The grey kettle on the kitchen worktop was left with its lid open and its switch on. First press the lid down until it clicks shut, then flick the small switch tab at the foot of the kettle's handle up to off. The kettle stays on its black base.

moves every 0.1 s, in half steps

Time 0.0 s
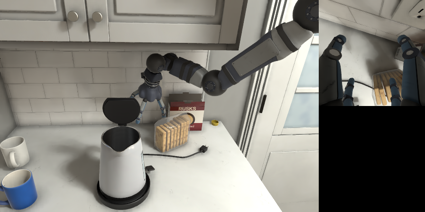C526 R491614472486592535591527467150t500414647i586500647m500586647r414500647e553567434

hold
Rt500508503i496500502m500496502r504500502
Rt500537510i481501507m500481507r519501507
Rt500568507i458503510m500458510r542502510
Rt500589489i447504507m499447507r553503507
Rt500576476i453503502m499452502r547502502
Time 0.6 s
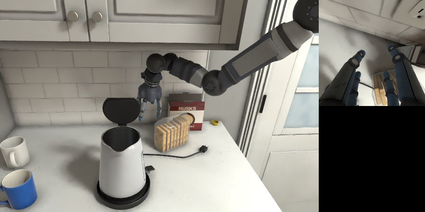C526 R491614472486592535591527467052t500482655i550503657m500550657r450502657e553567434

Rt500543479m499471499
Ri491501499m500491499r509500499
Rt500506495i499500499m500495498r501500499
Rt500499500i491499491m501491491r505499492
Rt500486508i494497474m501490474r510498474
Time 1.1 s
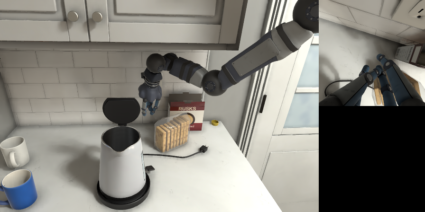C526 R491614472486592535591527467000t500521637i521504654m499526655r478503654e553567434

Rt500483509i497496459m501496458r502498459
Rt500482509i508497464m501497460r494498465
Rt500487506i509499479m501494472r490499478
Rt500494501m500503490
Rt500496501i503500497
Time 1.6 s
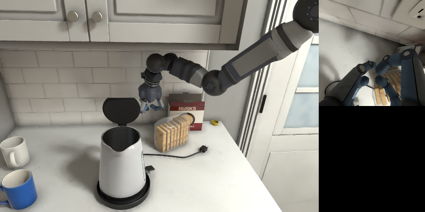C526 R491614472486592535591527467003t500503645i521500610m500522611r478500610e553567434

Rm500501497
R503498486504508506500i501500499r499500499
R510494463507522514500m500500499
R522488433506538524500
R532482412504548534500
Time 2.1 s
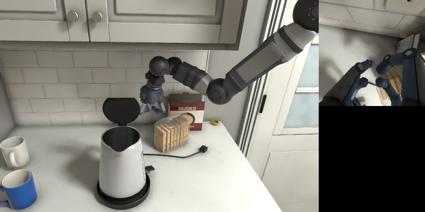C526 R493612465482589541581537455007t500500646i523500608m500523608r477500608e558575426

R541478402495552542500
R542476405487550545500
R538476412479548545500
R531474418475544546500
R525470427471542546500
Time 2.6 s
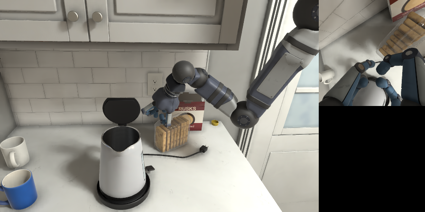C526 R502605440466585541534552421007t500500646i523500608m500523608r477500608e576587409

R520468435465540546500
R512464443461538544500
R507460448461536544500
R501458458459536541500
R496458466457536539500
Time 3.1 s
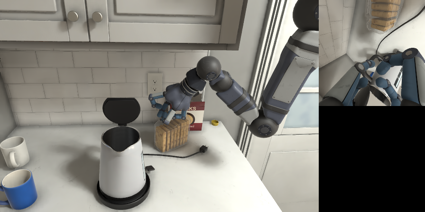C526 R505595425445578528485524404007t500500646i523500608m500523608r477500608e588590403

R490456471455536539500
R487456477453536537500
R485456483452536535500
R481456489452536533500
R480462493454532527500
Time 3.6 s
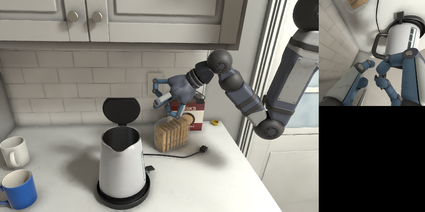C526 R501583419428567518453472416007t500500646i523500608m500523608r477500608e591590402

R480468495459528521500
R482478497467522516500
R486484497475516510500
R492492499484510505500
hold
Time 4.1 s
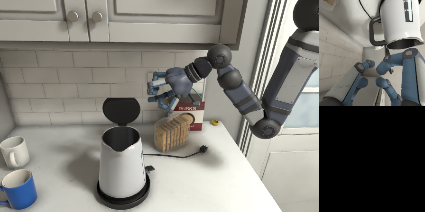C526 R497577418423562514445444438007t500500646i523500608m500523608r477500608e588590402

R500500500
hold
hold
R488496495500498500500
R469492486500494500500
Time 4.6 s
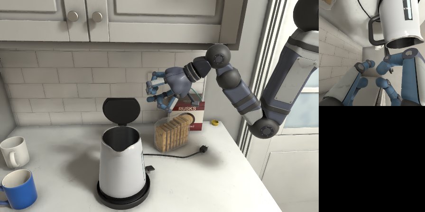C526 R495577417422562513445444438007t500500646i523500608m500523608r477500608e587590402

R453490479500492500500
R450490475500492500500
R455490477500492500500
R465490482500494500500
R479496479500494500500
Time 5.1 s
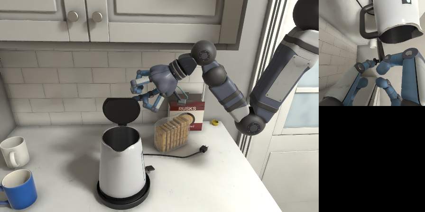C526 R484574412422562508449444434007t500500646i523500608m500523608r477500608e576587402

R492502469500492500500
R503506460500490496500
R505506452500488494500
R504512446499486490500
R504522444499486488500
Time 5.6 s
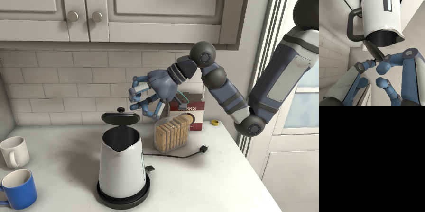C526 R484577399425566500453447429007t500500646i523500608m500523608r477500608e574587400

R504534446501486488500
R503542450501486488500
R503546460501490490500
R502546472501492490500
R503542482501494492500
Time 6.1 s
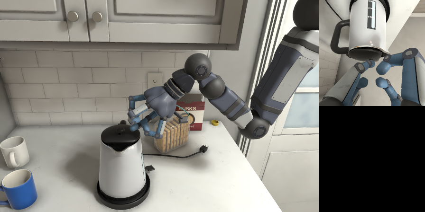C526 R485588389432573494455452424007t500500646i523500608m500523608r477500608e577587398

R499534488498496494500
R500532494
R500532498500500498500
R502528498
R502518498t500495503
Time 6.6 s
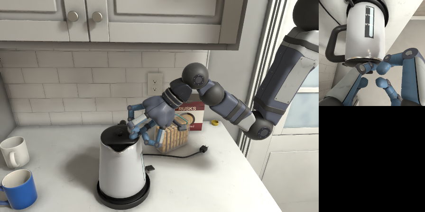C526 R485594388433574493455453424000t500508641i523500608m500523608r477500608e580588398

Rt500491506
Rt500489507
Rt500488508
R502492498t500487508
R502462500t500486509
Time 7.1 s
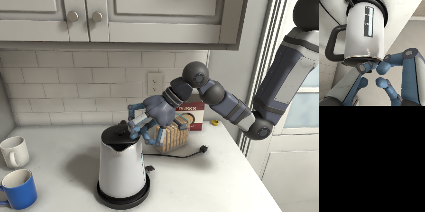C526 R485593387434575493455453424005t500502646i523500608m500523608r477500608e579588398

R499454516498506502500t500487507
R499468540496516506500t500497501
R506490561496524506500t500504498
R509502571493528508500t500506497
R513512571489530507500
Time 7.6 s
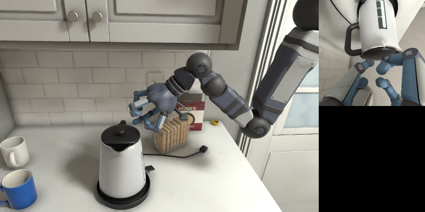C526 R486588401430571501445447436009t500498648i523500608m500523608r477500608e579588400

R520526565487530507500
R523544554486530503500t500501499
R527564542482530501500
R530578526480526499500
R537588510480522495500
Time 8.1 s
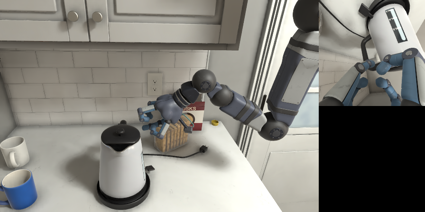C526 R493603412431571508432438461007t500500646i523500608m500523608r477500608e594590401

R538590501478520495500
R540588495476520494500
R545584493474520496500
R544574495474520498500
R540560499476520500500
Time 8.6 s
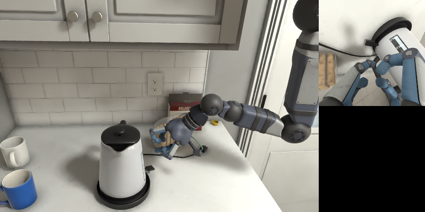C526 R505625411434575504425435489007t500500646i523500608m500523608r477500608e609590398

R530540502480518503500
R520524505486514503500
R514514507490510501500
R508508505494508502500
hold
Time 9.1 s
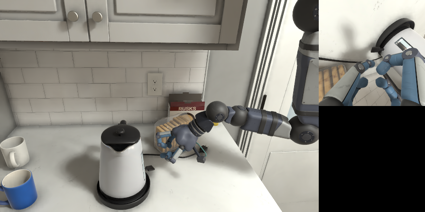C526 R509630412433574504426433504007t500500646i523500608m500523608r477500608e615589395

R500500500
hold
hold
hold
R496532498
R492562495
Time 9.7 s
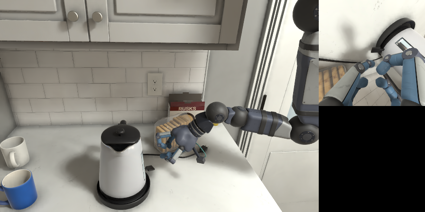C526 R508632412433574504426433504007t500500646i523500608m500523608r477500608e615589395

R486572493
R481564491
R475542490
R471522490
R467508490
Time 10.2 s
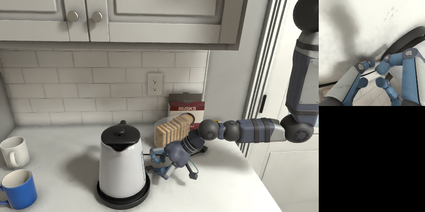C526 R503646409433574504426433504007t500500646i523500608m500523608r477500608e610590398

R467500490
R478490495
R492484497
R500482500
R500482500
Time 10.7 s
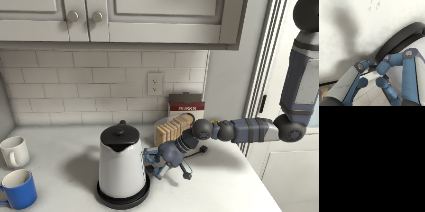C526 R498644408433574504426433504010t500497648i523500608m500523608r477500608e606590399

R500488500t500503499
R500494500t500504498
hold
hold
R504500502
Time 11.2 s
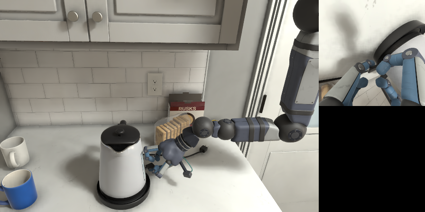C526 R498643408433574504426433504007t500500647i523500608m500523608r477500608e607590399

R514498505
R535496510t500501500
R555488514
R569464515
R569440513
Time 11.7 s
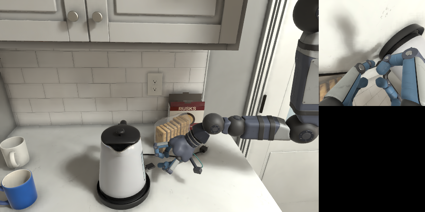C526 R509639411433574504426433504006t500501647i523500608m500523608r477500608e616589396

R558432508
R540434505t500499500
R528438502
R520448501
R514456501
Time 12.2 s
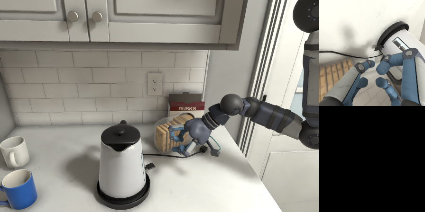C526 R520622412433574504426433504007t500500646i523500608m500523608r477500608e618588387

R510470503
R508488505
hold
R498504498
hold
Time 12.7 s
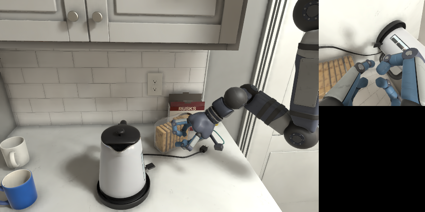C526 R522617412433574504426433504007t500500646i523500608m500523608r477500608e610589390

hold
hold
hold
hold
hold
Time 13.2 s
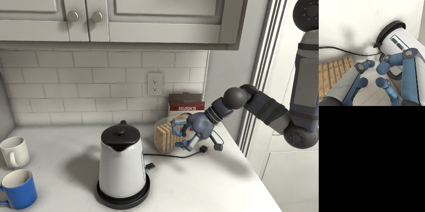C526 R521618412433574504426433504007t500500646i523500608m500523608r477500608e610589390

hold
hold
hold
hold
hold
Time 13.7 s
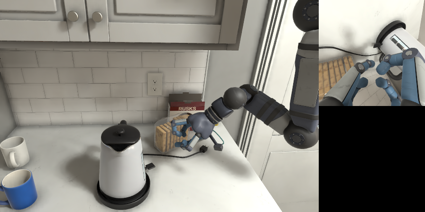C526 R521618412433574504426433504007t500500646i523500608m500523608r477500608e610589390

done
